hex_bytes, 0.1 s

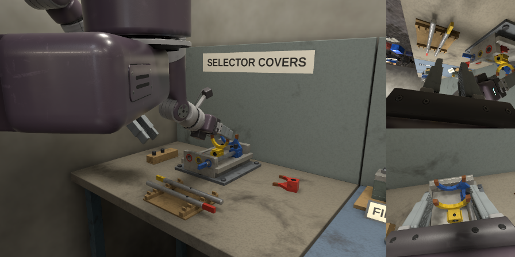R 80 225 908, 59 47 66, 76 -3 -65, 70. L -127 204 795, 64 70 -33, 49 -4 87, 31. Camera 345, 0 22 97, 100 1 0

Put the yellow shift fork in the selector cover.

8008008008008008001C98507FD87085F82683DAB4
